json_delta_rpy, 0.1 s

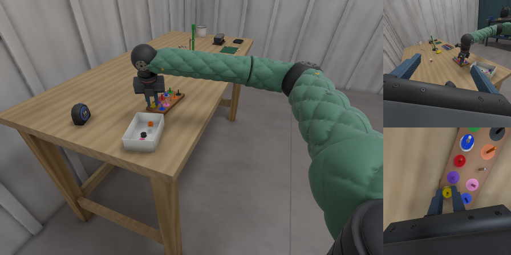R 832 -240 32, 24 -10 -96, -37 -93 0, 20. L 818 184 309, 24 -97 -7, -90 -19 -40, 110. Camera 139 -42 455, 69 -38 -62, -48 -88 0

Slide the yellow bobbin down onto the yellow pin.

{"right": {"grip": 0.28}}
